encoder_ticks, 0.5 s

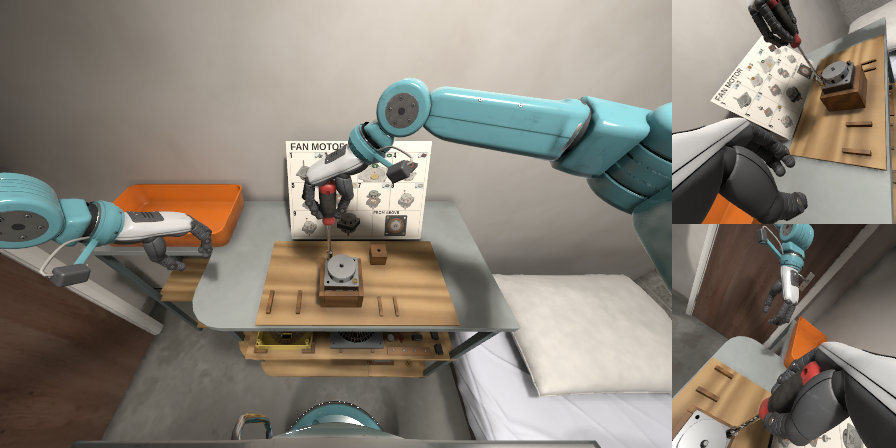R joints 103 25 -91 95 107 -55 -13, 462 16 266, -5 2 -100, 16 99 1, 18, tips 15 29 124, 23 62 125, 6 61 124. L joints 119 86 -118 130 85 -48 5, 398 287 202, -1 -1 -100, -76 64 0, 31, tips 15 -24 124, 24 -70 125, 6 -70 125. Torso joints 319. Base. Head 0 47. Camera 144 0 575, 68 0 -73, 0 -100 0
3220,2338,1013,3128,3264,1424,1895,18,15,29,124,23,62,125,6,61,124,3400,3024,710,3530,3014,1503,2109,31,15,-24,124,24,-70,125,6,-70,125,319,0,0,2048,2048,2584

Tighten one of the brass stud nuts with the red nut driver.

3153,2117,1113,2720,3465,987,1166,3,16,42,120,22,54,123,6,56,122,3398,3023,708,3530,3011,1505,2111,31,15,-24,124,24,-70,125,6,-70,125,320,0,0,2048,2049,2585
